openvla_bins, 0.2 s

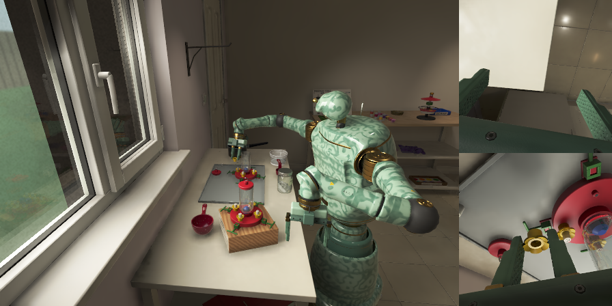R 36 30 1632, -15 99 6, 88 16 -45, 30. L 255 287 860, 0 97 25, 96 7 -25, 110. Base. Camera 1525, -4 -93 -37

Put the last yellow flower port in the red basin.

166 137 115 127 79 109 46 128 128 128 128 128 128 254 128 128 128
